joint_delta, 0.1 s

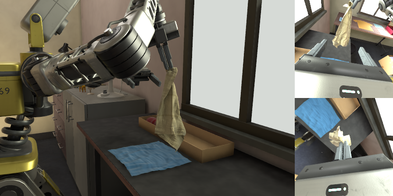R joints 116 66 -74 113 -80 107 -17, 396 -289 380, 37 1 -93, 85 -40 34, 2. L joints 74 25 -68 108 -83 38 -17, 399 -129 301, 2 -95 -31, -100 -2 0, 100. Torso joints 376. Base. Camera -2 -935 414, 44 88 -18, 89 -45 1

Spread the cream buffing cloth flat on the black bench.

R504493503492502507501503 L500500500500500501500500
